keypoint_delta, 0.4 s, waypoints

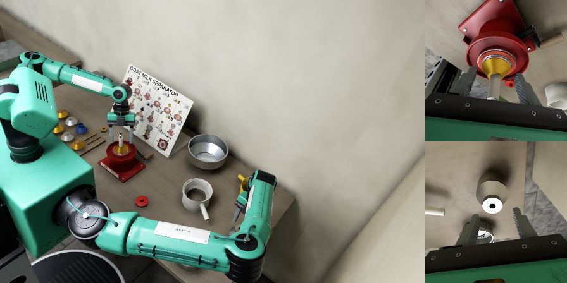R 275 1063 714, -16 96 -22, 80 0 -60, 58. L -243 1040 1072, 5 91 -42, 99 1 12, 68. Base. Camera 1171, 10 67 73, 99 -15 0

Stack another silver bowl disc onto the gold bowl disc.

R500500500500500500500500500 L459454550504500499495500498 B501500500
